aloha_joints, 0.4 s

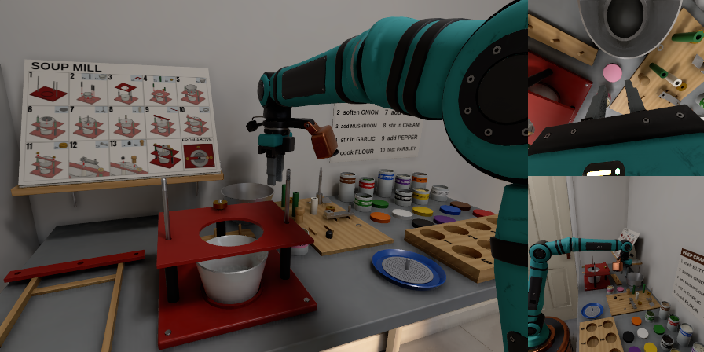R joints -8 11 82 0 87 136, 768 103 151, 0 1 -100, 79 -61 -1, 32. Base. Camera 65 265 353, 95 -18 -26, -18 -98 1
[-0.143, 0.199, 1.428, 0.007, 1.515, 2.368, 0.29, 0.000, 0.000, 0.000]

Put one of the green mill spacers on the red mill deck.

[-0.040, 0.303, 1.342, 0.005, 1.493, 2.422, 0.29, 0.000, 0.000, 0.000]
